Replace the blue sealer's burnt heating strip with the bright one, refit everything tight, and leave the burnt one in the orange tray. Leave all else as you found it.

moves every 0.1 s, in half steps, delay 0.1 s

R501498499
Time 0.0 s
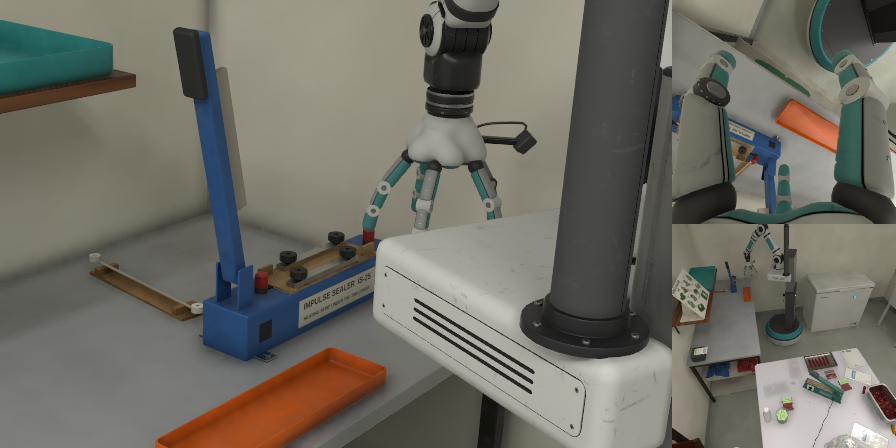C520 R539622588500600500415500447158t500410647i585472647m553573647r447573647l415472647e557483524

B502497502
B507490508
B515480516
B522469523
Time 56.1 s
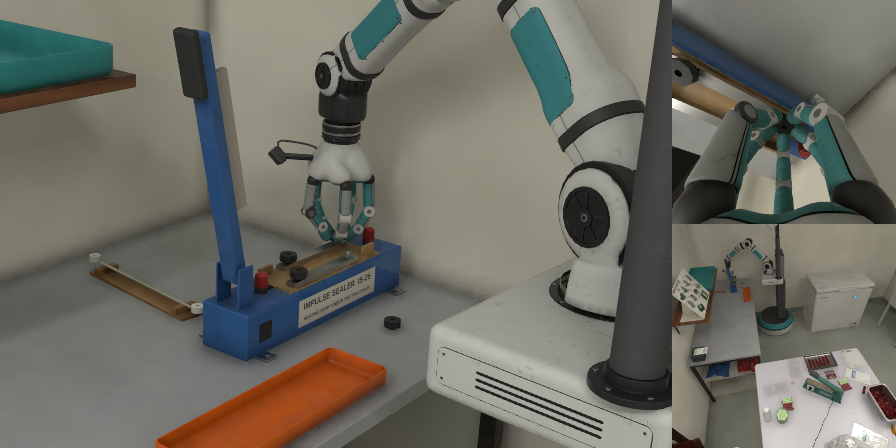C520 R507653663500600500580500559019t500483645i517496646m509516646r489514646l485494645e552533592

R500496500500394500500m492481488r513485488
R500496500501394501500
R500496500501394501500
R499496499500394500500
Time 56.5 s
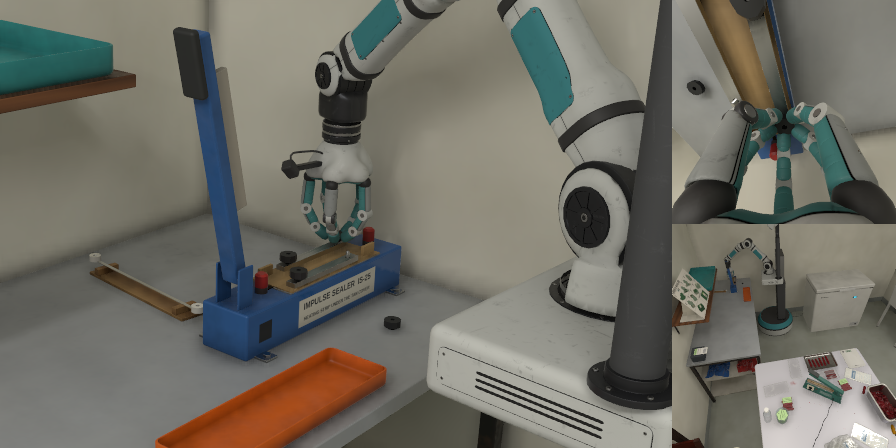C520 R507653663500600500515500599019t500483645i517495646m509516646r490514646l485494646e552533592

R499496499500394500500
R499496499500394500500i481504489m492481488l516510489
R500496497500394500500
R500496497500394500500
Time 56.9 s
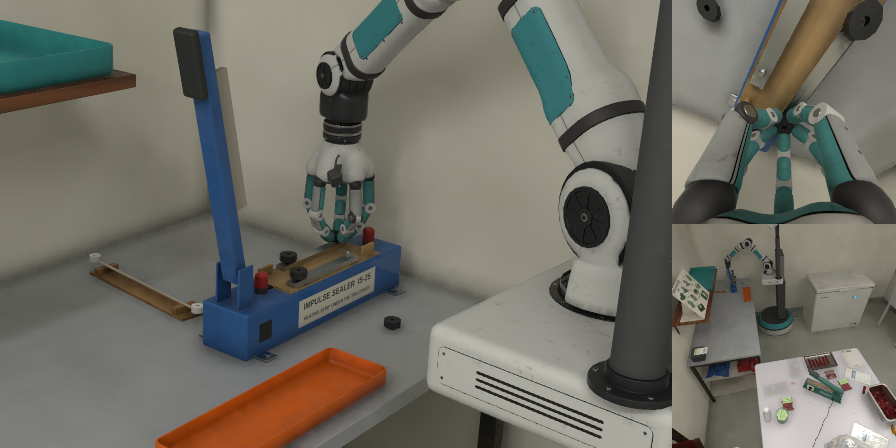C520 R507653664500600500441500581019t500483646i517495646m510515646r490514646l485494646e553533592

R500496497500396500500
R500496497500396500500
R500496497500394500500
R500496497500394500500
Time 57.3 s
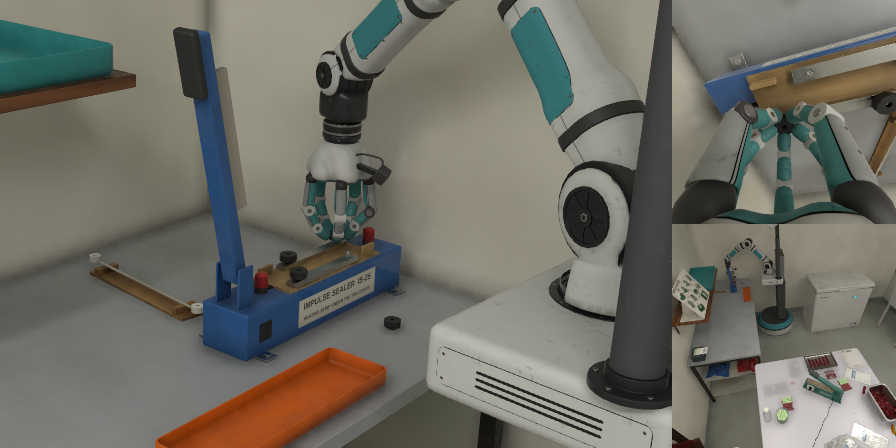C520 R507653664500600500401500516019t500482646i517494646m510515646r490514646l484495646e553533592

R500496497500394500500
R501496496500394500500
R501494496500394500500
R501492496500394500500m492481488r511484489l516510489
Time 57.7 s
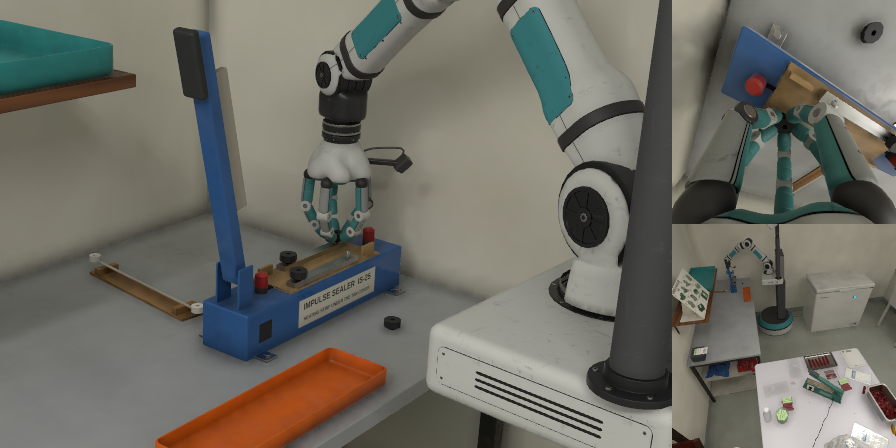C520 R507653664500600500419500442019t500482646i517494646m510515646r490514646l484495646e552533592

R501492496500394500500
R503490497500394500500
R501494499500394500500
R501494499500398500500
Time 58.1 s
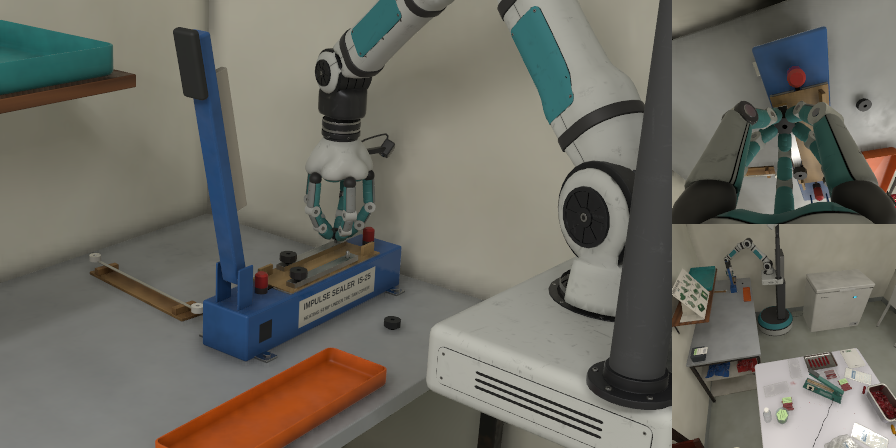C520 R507652663500600500483500401019t500482646i517493646m511514646r491514646l484496645e553533591

R501496499500430500500i481507488m490482488r509483489l516507490
R501498499500470500500
hold
hold
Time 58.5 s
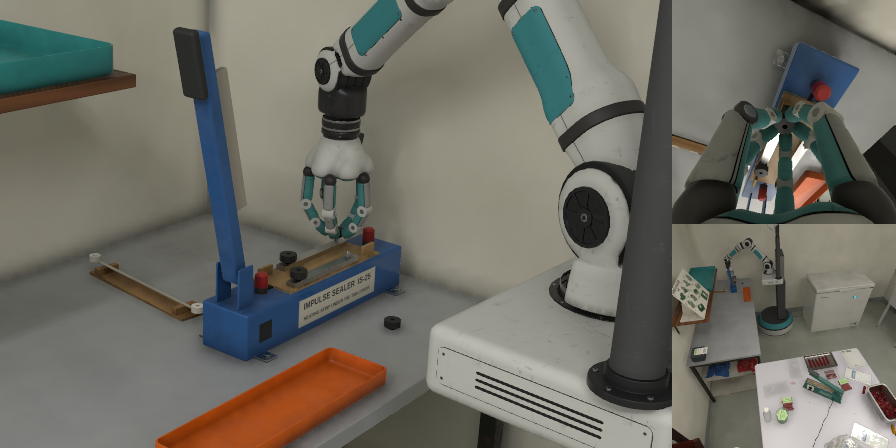C520 R507651663500600500534500406019t500482646i517493646m512514646r492515646l484496645e553533591

R503468500i481508488m489483488r507482489l516506490
R499442501500510500500
R481452507501544501500
R461482514500580500500t500512494i483506490m492485490r506486492l513506493
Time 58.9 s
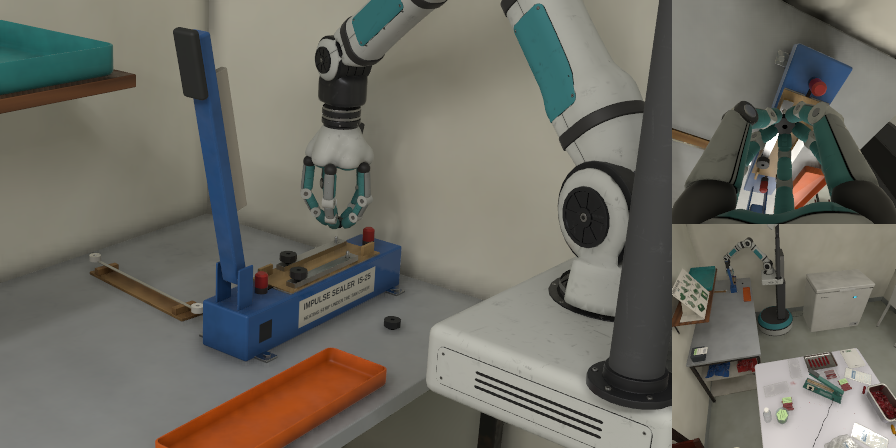C520 R507645664500600500532500405019t500482646i517494646m511514646r491514646l485495645e554531589

R450498517499596501500t500511495i485505492m493486492r506488493l511506494
R450500520499600501500t500512494i483506490m493484490r507486492l513507492
R453500517500602500500t500514492i481506488m492483489r509485490l515508490
R453502517500602500500t500515491i480507487m491482488r509484489l516508489
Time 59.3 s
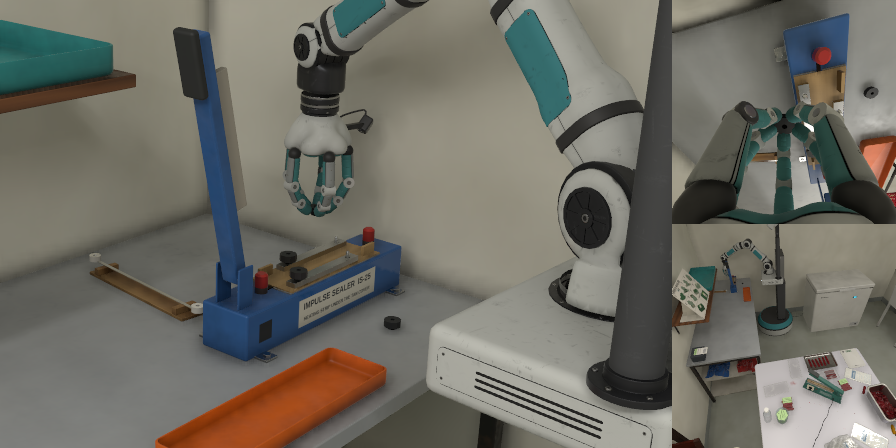C520 R497643667500600500468500405019t500482646i517494646m511515646r490514646l484494646e549535592

R454510516501600501500
R457522515501600501500t500514492l516508490
R464532514500602500500
R471540512499602501500
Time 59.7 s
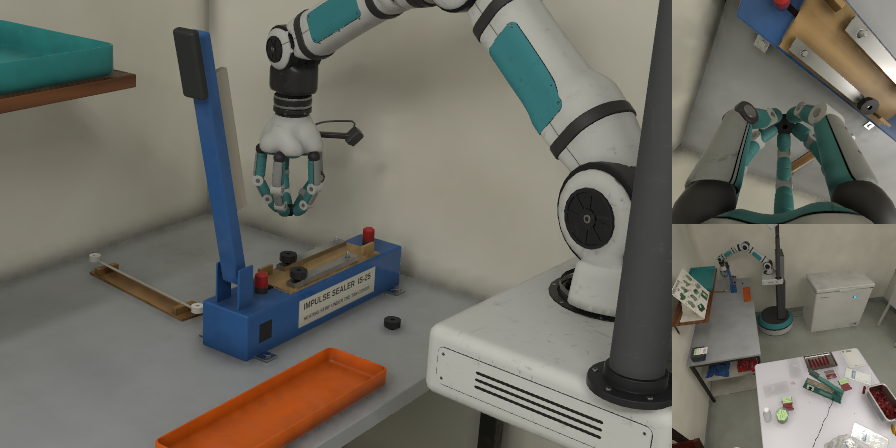C520 R487646671500600500412500452019t500482646i517495646m511515646r490514646l485495645e543543596

R479546508501600501500
R485548505501600501500
R490550502501602501500
R495550503501602501500
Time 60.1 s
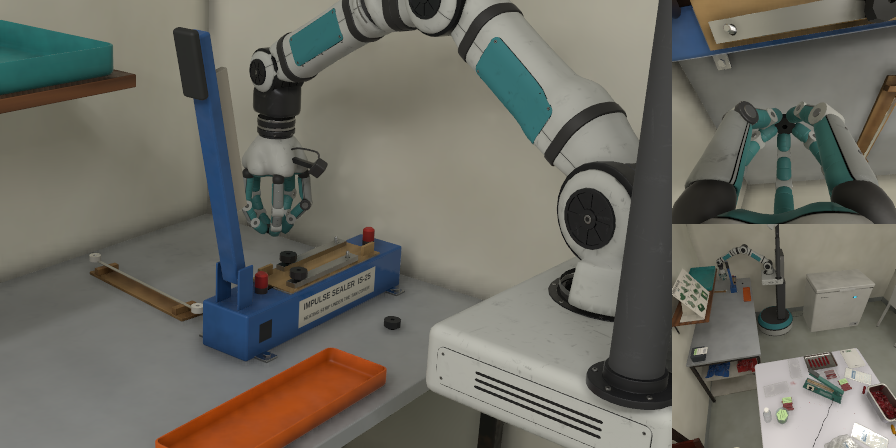C520 R481656673500600500403500525019t500482646i517495646m511515646r490514646l485495645e539550600

R499552501499600501500
R499552501499594501500
R500552500500562500500
R501548499500526500500t500511494i484504491m493485491r507488493l511506493
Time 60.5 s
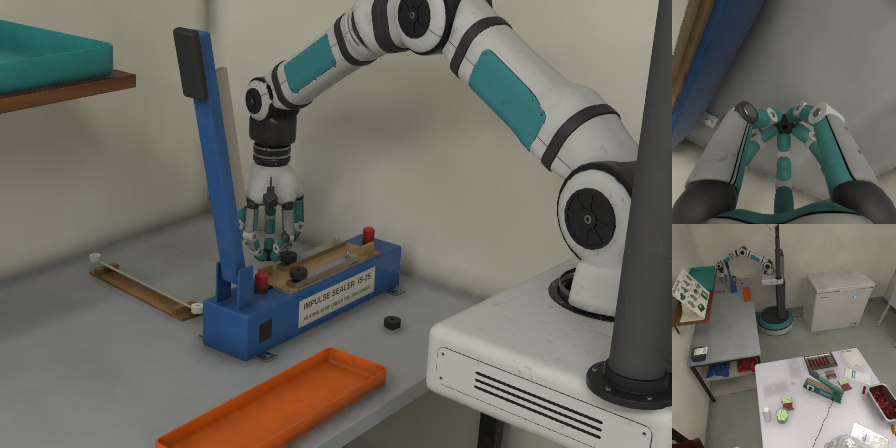C520 R480667674500600500445500583019t500482646i517495646m511515646r490514646l485495645e536557603

R503528500t500504498i494502497m498495497r502496498l504502498
R503508500501500501500t500499500i501500500m500501500r499500500l499500500
hold
Rt500499500m501500500r500500499
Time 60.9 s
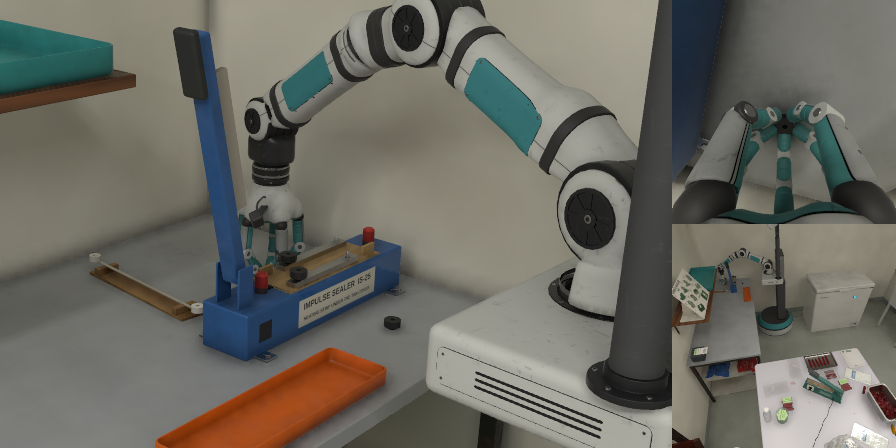C520 R480674674500600500455500589021t500481646i518494646m511516646r489515646l484494646e535560604

Ri501500500m501500500r500500499l499500500
Rt500497500i503499500m502502500r498502500l497499500
Rt500494500i506498500m504504500r496505500l493498500
Rt500493500r496505501l493498500
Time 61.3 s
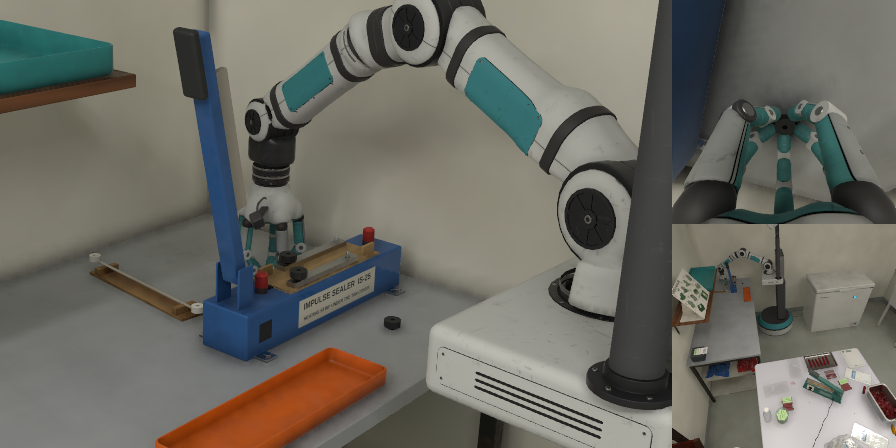C520 R480674674500600500454500589026t500479646i521494646m512518647r488516646l482493646e535560604

Rt500496500i503499500
hold
Rl499500501
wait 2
R501470499500510500500
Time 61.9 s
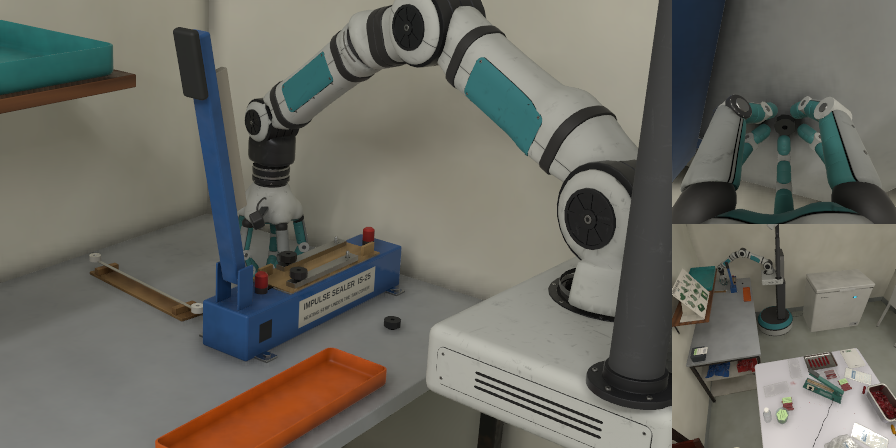C520 R480674674500600500454500589036t500474646i524492646m515521647r485521647l475492647e535560604

R503442497500524500500
R502430494500552500500
R504436490500582500500
R506438484500596500500
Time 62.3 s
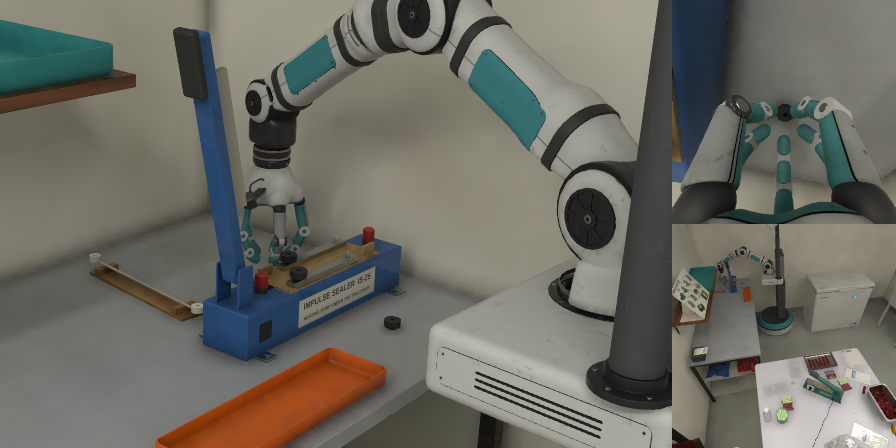C520 R480665673500600500473500596036t500474646i524492646m515521647r485521647l475492647e537555602

R510440474499598501500
R512446465499598501500
R513452458500598500500
R513458452500598500500
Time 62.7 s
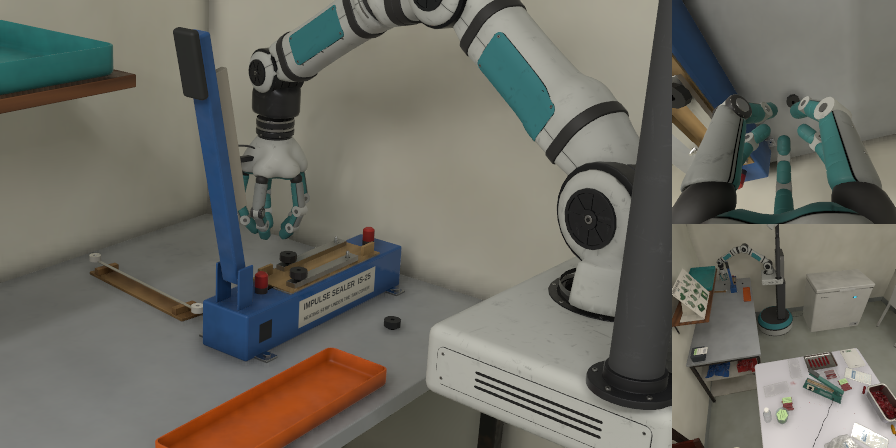C520 R482652668500600500543500590036t500474646i524492646m516521647r485521647l475492647e540545596

R515466447500598500500
R516474442497598500500
R518478441497598500500
R518484441500598500500
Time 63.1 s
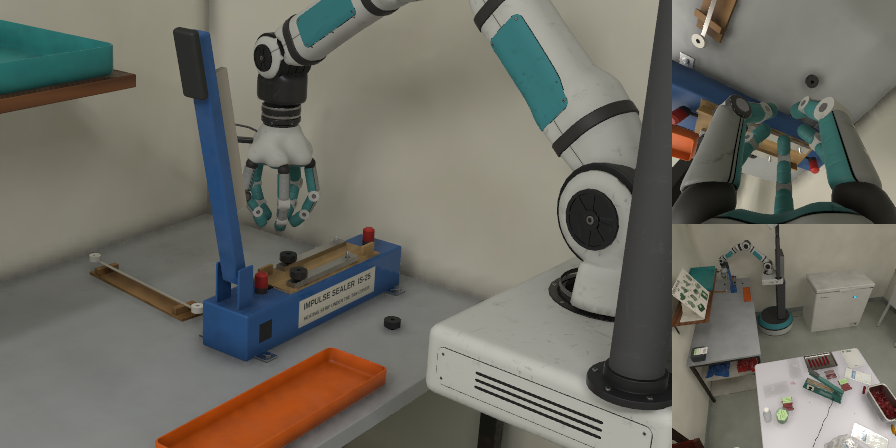C520 R484645657500600500592500539036t500474646i524492646m516521647r485521647l475492647e544536588

R517488438500598500500
R517492438500598500500
R516494442500590500500
R511498464500556500500
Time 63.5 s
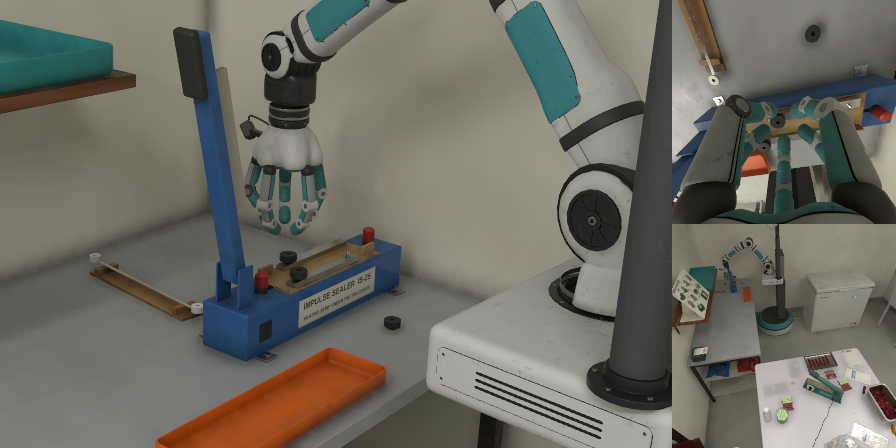C520 R488643644500600501595500468036t500474646i524492646m516521647r485521647l475492647e548528580

R505498488
R503498500497504500500
hold
hold
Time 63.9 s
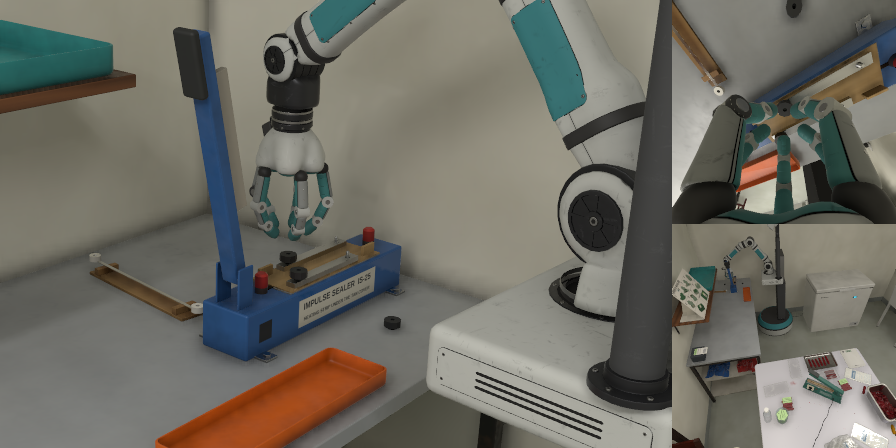C520 R489643639500600500584500446036t500474646i524492646m516521647r485521647l475492647e549526577

hold
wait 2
R504498501
hold
hold
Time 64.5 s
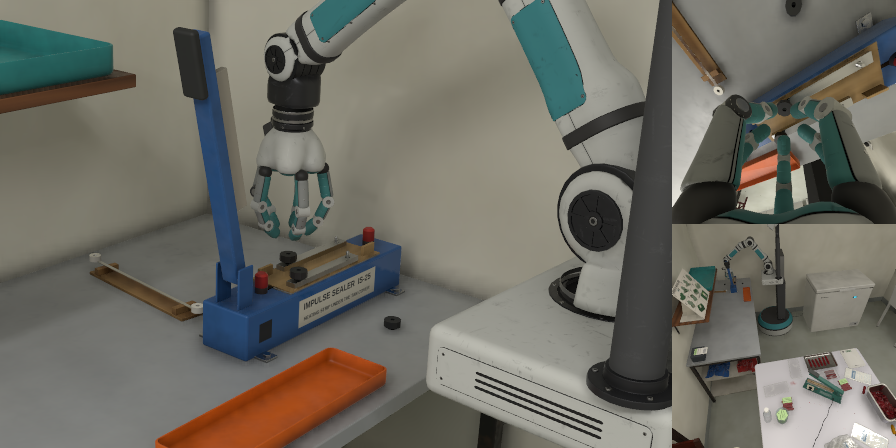C520 R489642640500600500584500445036t500474646i524492646m516521647r485521647l475492647e549526577

hold
R500522500
R500544500t500501500i499500500m499499500r501499500l502501500
R501550499t500504500i495501500m497496500r503496500l505502500
R503542500t500508500i492502500m495493500r505493500l505502500
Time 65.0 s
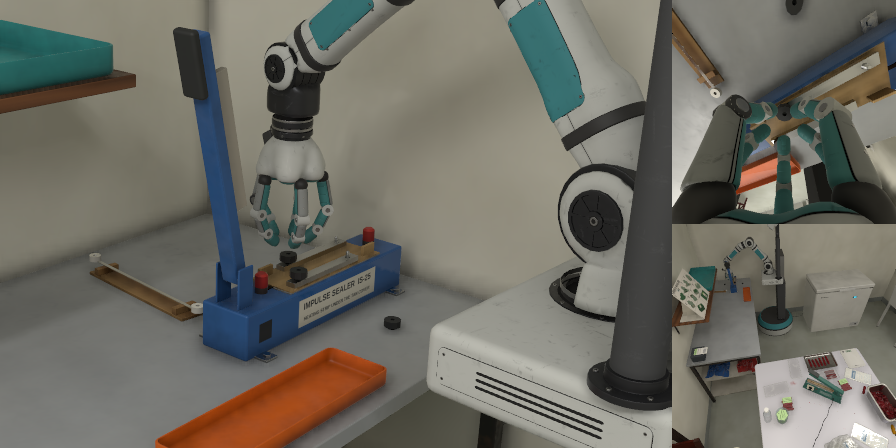C520 R489647640500600500584500445036t500474646i524492646m515521647r485521647l476492647e548528579

R503524500t500510500i496501500m497496500r503496500l505502500
Rt500504500i495502500m496496500r503496500l506502500
Rt500499500i499500500m498498499r501499499l502500499
R501498499501492501500t500504497i492503496m494491495r506492495l508502495
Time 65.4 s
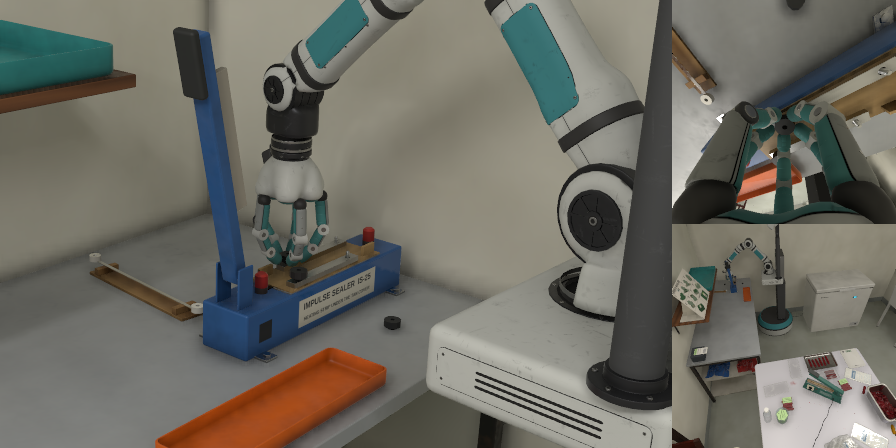C520 R489653640500600500584500445023t500481647i519494647m512517647r488516647l481494647e546530581

R501498499501456501500t500511494i485505491m490485490r510486490l514505491
R500498500500418500500t500515491i480507487m487482486r513483487l518507488
R500496500500398500500t500514492m488482487r512484488l517507489
R500496500500394500500t500513493l516507490
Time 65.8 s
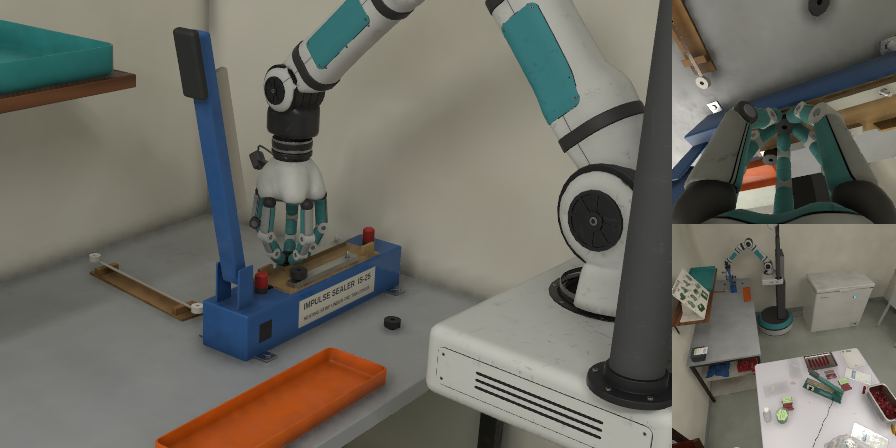C520 R489653639500600500596500474019t500482645i517495646m510516646r490514646l484494645e546530581

R501494501500394500500i481505489m490481488
R501494501500394500500
R500496500501394501500t500512493m491481488l515508490
R500496500501396501500
